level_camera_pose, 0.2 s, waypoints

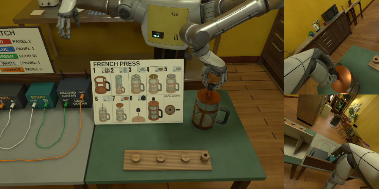R -345 478 1009, 0 100 0, -30 0 -95, 104, tips 9 -10 133, 25 112 135, 7 113 135, -11 113 131. L 272 574 691, 0 100 -1, -96 0 28, 18, tips 16 -34 133, 27 -67 134, 7 -70 135, -11 -47 60. Base. Camera 803, -1 67 74, 100 2 0
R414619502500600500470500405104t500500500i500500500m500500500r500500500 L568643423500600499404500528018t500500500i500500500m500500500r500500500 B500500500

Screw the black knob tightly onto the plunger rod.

R414620502500600500470500405104 L568644423500600499404500528003t495466485i497514494m499519492
